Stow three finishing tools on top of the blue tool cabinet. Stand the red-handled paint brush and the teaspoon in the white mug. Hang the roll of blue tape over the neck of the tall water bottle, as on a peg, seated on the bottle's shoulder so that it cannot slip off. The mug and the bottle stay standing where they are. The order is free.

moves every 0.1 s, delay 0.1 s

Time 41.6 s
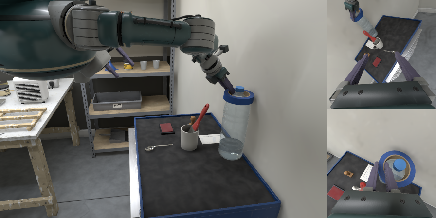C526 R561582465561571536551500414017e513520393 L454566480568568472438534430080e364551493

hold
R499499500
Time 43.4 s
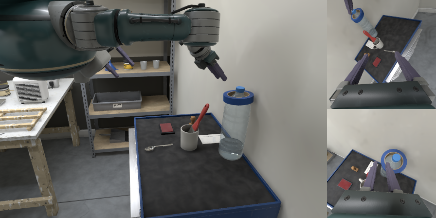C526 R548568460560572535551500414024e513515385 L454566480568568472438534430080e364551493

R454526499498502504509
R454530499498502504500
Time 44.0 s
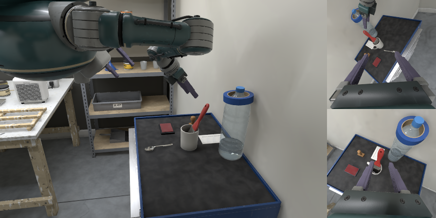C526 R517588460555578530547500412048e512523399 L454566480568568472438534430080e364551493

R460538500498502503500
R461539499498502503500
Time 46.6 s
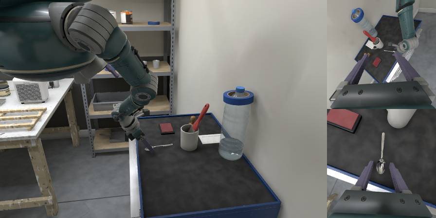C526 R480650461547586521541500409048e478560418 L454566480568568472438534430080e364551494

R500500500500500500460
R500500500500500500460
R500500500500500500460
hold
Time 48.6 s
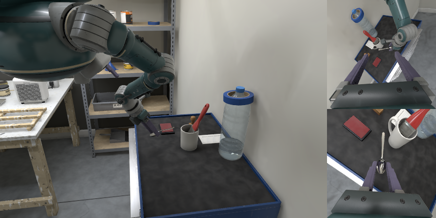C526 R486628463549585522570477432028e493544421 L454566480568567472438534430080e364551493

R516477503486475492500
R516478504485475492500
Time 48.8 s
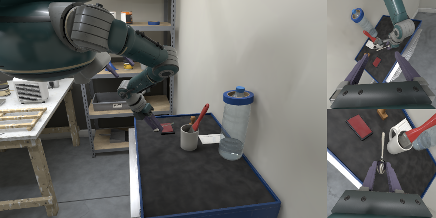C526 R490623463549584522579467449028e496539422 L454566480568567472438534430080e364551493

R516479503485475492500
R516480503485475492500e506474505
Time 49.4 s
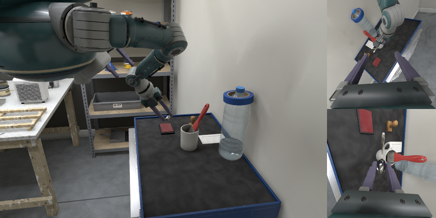C526 R500611465552582522583445509028e500525423 L454566480568568472438534430080e364551494

R516485504484476491500e507490493
R516486503485476491500e506490494
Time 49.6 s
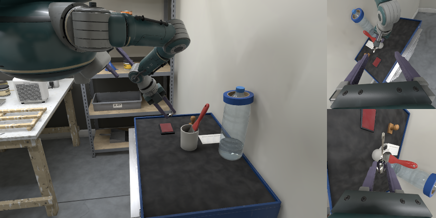C526 R503608466553582522576442529028e501523422 L454566480568567472438534430080e364551493

R516487503484476492500e505490495
R516488503484476492500e505492494
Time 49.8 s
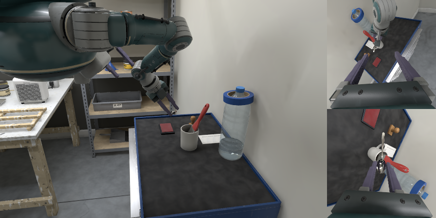C526 R506605466554581523566442548028e503520420 L454566480568568472438534430080e364551494

R516489503484476492500e504493495
R516490503484476491500e505494493
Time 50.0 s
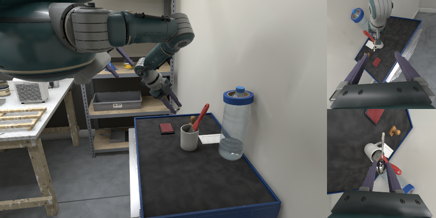C526 R510602467555580523553445565028e504519419 L454566480568568472438534430080e364551494

R516491503483476491500e504496494
R516492503483476491500e503497495
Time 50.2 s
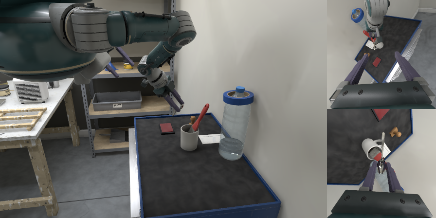C526 R513600468556580523537451579028e505518418 L454566480568568472438534430080e364551494

R516493503483477491500e503498495
R516495503483477492500e503499495
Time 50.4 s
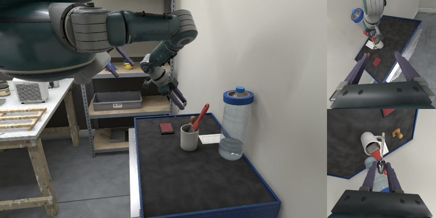C526 R516599468557579523520460589028e505517417 L454566480568567472438534430080e364551493

R516496503483476492500e503499495
R516496503483477491500e503499494
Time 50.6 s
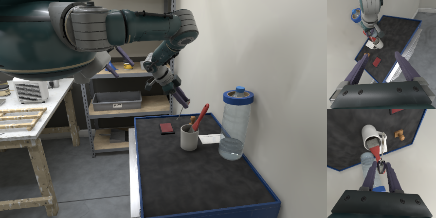C526 R519598469558578523507468594028e505517416 L454566480568568472438534430080e364551493

R515497503484478491500e502502496
R513498503485480492500
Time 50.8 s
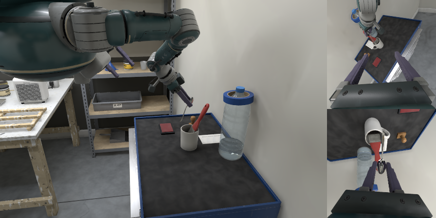C526 R522597469559578523489479597028e506517415 L454566480568567472438534430080e364551493

R510498502489485495500
R507498501493491497500
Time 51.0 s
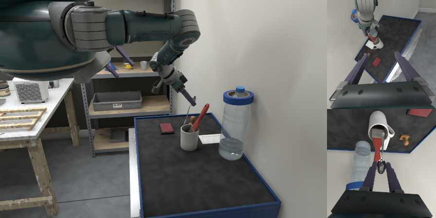C526 R526597470560577523471493596028e506517415 L454566480568568472438534430080e364551493

R504500500496495498500e501503498
Re501504498
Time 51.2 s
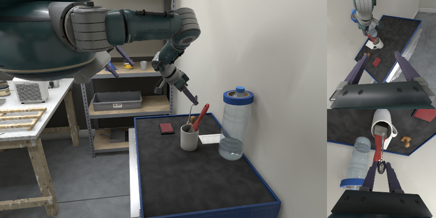C526 R527596470560577523467497594028e506516415 L454566480568568472438534430080e364551493

hold
hold
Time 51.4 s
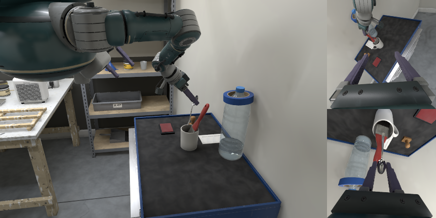C526 R527597470560577523465499594028e507517414 L454566480568568472438534430080e364551494

R499503502
R497508503
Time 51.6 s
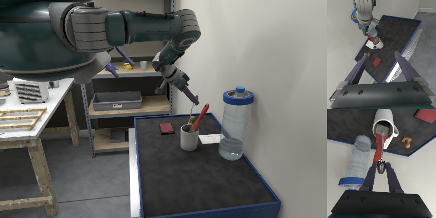C526 R527597470560577523465499594028e507517414 L454566480568568472438534430080e364551494

R496517503
R496524502501500500500
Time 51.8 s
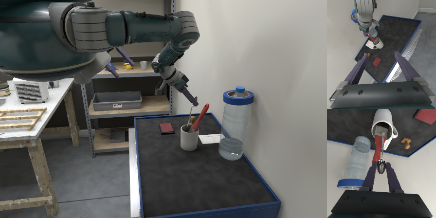C526 R526599471560577523465499594028e506518415 L454566480568568472438534430080e364551494

R495531500
R494533499
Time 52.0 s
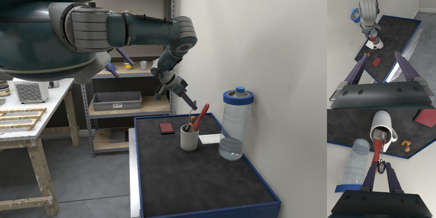C526 R525606471560576524465498594028e504524417 L454566480568568472438534430080e364551494

R494533498
R495531498
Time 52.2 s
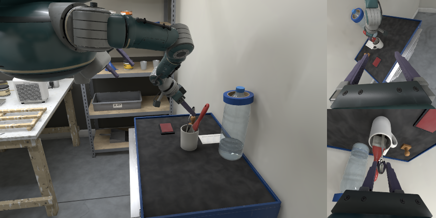C526 R524612471560576524465498594028e503527418 L454566480568568472438534430080e364551494

R496527498
R496520499
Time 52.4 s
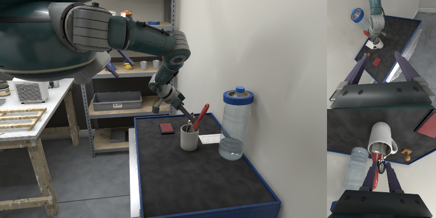C526 R523619470560576524465498594028e500533420 L454566480568568472438534430080e364551494

R497513499
R499507500
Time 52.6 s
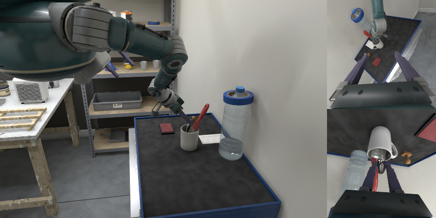C526 R523622470560576524465498594028e499535420 L454566480568568472438534430080e364551494

R500503500
hold
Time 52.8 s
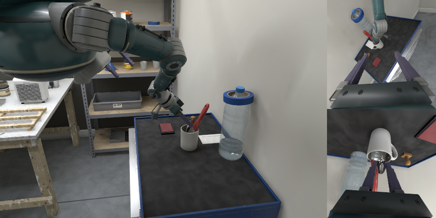C526 R523623470560576524465498594028e499536420 L454566480568568472438534430080e364551494

hold
hold
R500500500500500500510
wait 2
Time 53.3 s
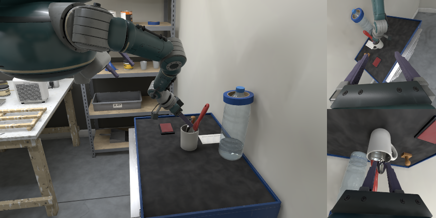C526 R522623470560577524465498594028e498536420 L454566480568568472438534430080e364551494

hold
hold
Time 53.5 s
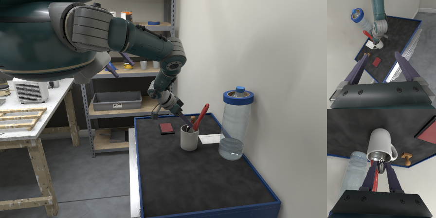C526 R522623470560577524465498594037e498536420 L454566480568568472438534430080e364551494

hold
R499498499
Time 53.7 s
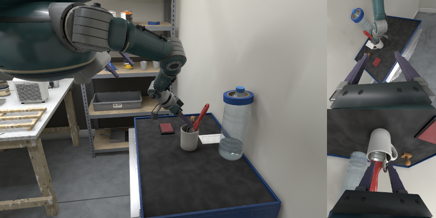C526 R522623470560577524465498594038e498536420 L454566480568568472438534430080e364551494

R497495499
R494490497
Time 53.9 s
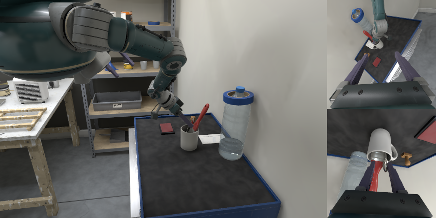C526 R522622470560576524465498594038e499536420 L454566480568568472438534430080e364551494

R489484495
R483480493
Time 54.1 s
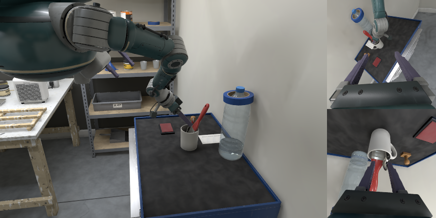C526 R521620469560577524465498594038e499535420 L454566480568568472438534430080e364551494

R477478491
R476480490500501500510
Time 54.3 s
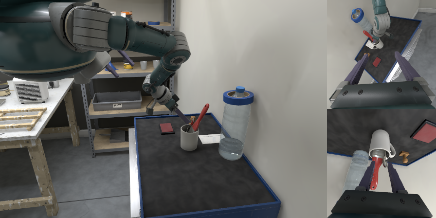C526 R515614467560577524465498594038e502531419 L454566480568567472438534430080e364551494

R478485492
R485491494499500500525
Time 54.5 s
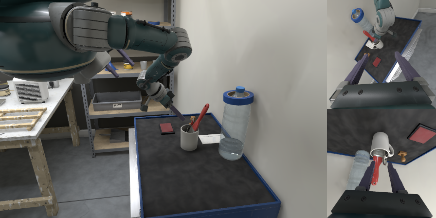C526 R511612466560576524465497594038e502529419 L454566480568568472438534430080e364551494

R493496497
hold
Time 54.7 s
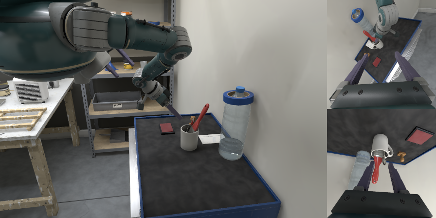C526 R509610465560577524465498594046e502529419 L454566480568568472438534430080e364551494

hold
R500500500
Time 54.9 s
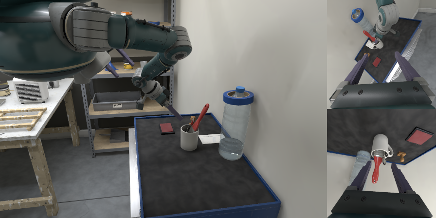C526 R509610465560577524465498594063e502528419 L454566480568568472438534430080e364551494

hold
R500500500500500500513
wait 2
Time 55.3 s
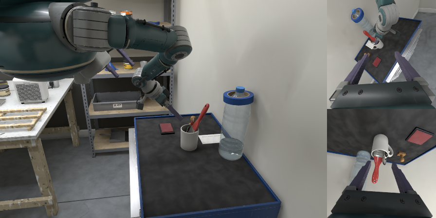C526 R509610465560577524465498594063e502528419 L454566480568568472438534430080e364551494

hold
hold
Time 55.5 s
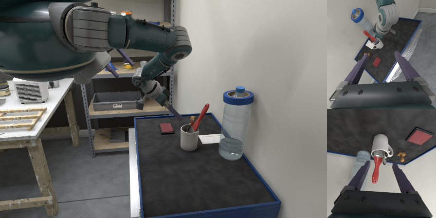C526 R509610465560577524465498594071e502528419 L454566480568568472438534430080e364551494

hold
R500500500500500500504
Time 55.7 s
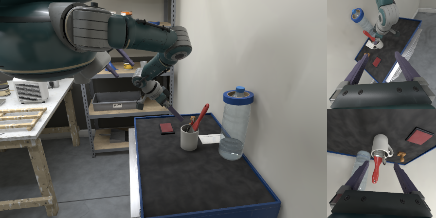C526 R509610465560577524465498594076e502528419 L454566480568568472438534430080e364551494

hold
hold
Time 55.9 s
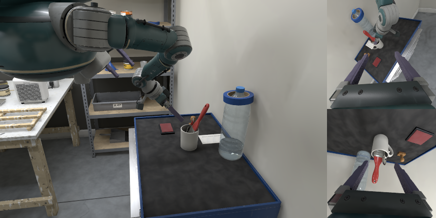C526 R509610465560577524465498594080e502528419 L454566480568568472438534430080e364551494

hold
hold
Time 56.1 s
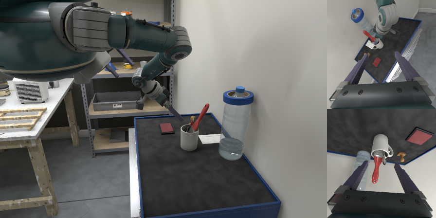C526 R509610465560577524465498594080e502528419 L454566480568568472438534430080e364551494

hold
hold
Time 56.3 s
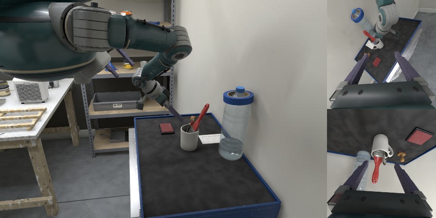C526 R509610465560577524465498594080e502528419 L454566480568568472438534430080e364551494

hold
hold
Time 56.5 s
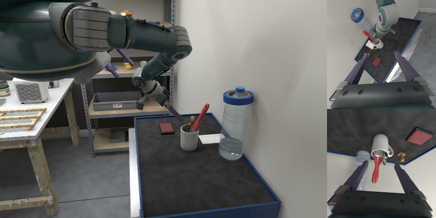C526 R509610465560577524465498594080e502528419 L454566480568568472438534430080e364551494

hold
hold
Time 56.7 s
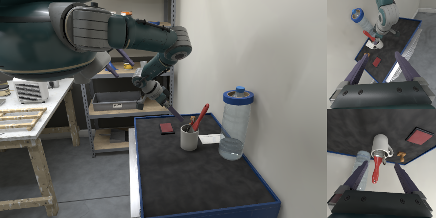C526 R509610465560577524465498594080e502528419 L454566480568568472438534430080e364551494

done
